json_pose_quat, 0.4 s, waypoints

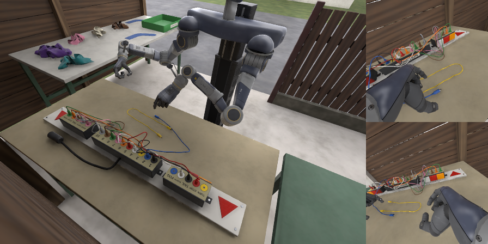R 397 -431 921, 8 82 -57, 100 -9 0, 11, tips 18 28 106, 18 65 108, 7 43 75, -10 41 66, -22 39 59. L 416 -123 889, -1 -37 -93, -100 5 -1, 49, tips 15 -3 125, 15 -91 125, 6 -44 75, -10 -41 66, -21 -39 59. Base. Camera 953 408 1482, -59 -41 -70, -61 79 6
{"right": {"position": [0.397, -0.431, 0.921], "rotation": [0.311, -0.656, -0.597, -0.342], "gripper": 0.011, "thumb": [0.018, 0.028, 0.106], "index": [0.018, 0.065, 0.108], "middle": [0.007, 0.043, 0.075], "ring": [-0.010, 0.041, 0.066], "little": [-0.022, 0.039, 0.059]}, "left": {"position": [0.416, -0.123, 0.889], "rotation": [0.135, 0.677, -0.712, 0.132], "gripper": 0.049, "thumb": [0.015, -0.003, 0.125], "index": [0.015, -0.091, 0.125], "middle": [0.006, -0.044, 0.075], "ring": [-0.010, -0.041, 0.066], "little": [-0.021, -0.039, 0.059]}, "base": [0.000, 0.000, 0.000]}

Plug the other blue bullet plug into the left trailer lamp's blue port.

{"right": {"position": [0.398, -0.431, 0.921], "rotation": [0.311, -0.656, -0.597, -0.341], "index": [0.017, 0.065, 0.107]}, "left": {"position": [0.397, -0.137, 0.841], "rotation": [0.163, 0.692, -0.684, 0.166], "index": [0.015, -0.092, 0.125], "ring": [-0.010, -0.040, 0.066]}}
